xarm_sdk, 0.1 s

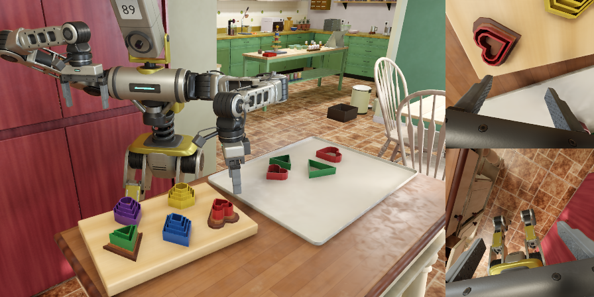R 325 -107 252, 0 0 -100, 0 -100 0, 110. L 484 379 112, -2 10 -100, -97 -25 -1, 81. Base. Camera 1269 465 546, -91 -14 -40, -15 99 1
right.set_servo_cartesian([324.6, -106.7, 251.8, -179.9, 0.0, 0.0])
right.set_gripper_position(850)
left.set_servo_cartesian([483.9, 378.7, 111.6, -179.4, 5.6, -75.4])
left.set_gripper_position(623)
base.move(0.0, 0.0, 0.0)

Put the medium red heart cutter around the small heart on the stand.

right.set_servo_cartesian([324.3, -106.5, 251.9, -180.0, 0.0, 0.0])
left.set_servo_cartesian([450.1, 394.6, 106.6, -179.9, 3.4, -66.0])
